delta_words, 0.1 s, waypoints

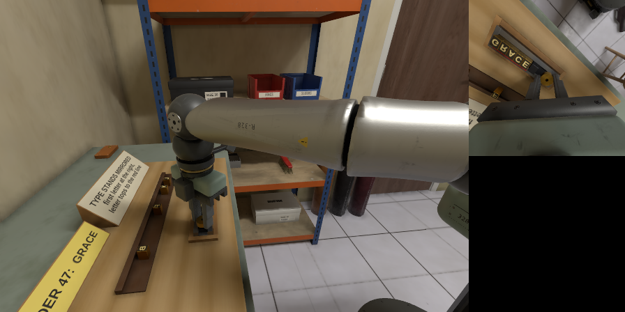R -75 323 350, 0 100 0, 77 0 -63, 25. Camera 376, -1 44 90, 100 2 0

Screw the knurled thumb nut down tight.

R right 0 ccw 7 open 5
